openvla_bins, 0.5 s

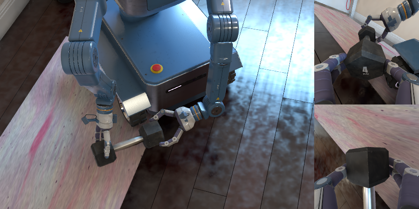R -200 165 1734, -6 94 32, -32 -33 89, 84, tips 0 -48 146, 12 53 147, -12 52 147. L 3 102 1778, -90 43 9, -39 -88 27, 84, tips 0 48 146, 12 -54 147, -12 -53 146. Camera 1575, -6 -61 -79

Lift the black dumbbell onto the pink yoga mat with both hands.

119 146 168 130 131 131 139 128 128 128 128 128 128 128 128 128 120 148 166 128 128 132 139 128 128 128 128 128 128 128 128 128
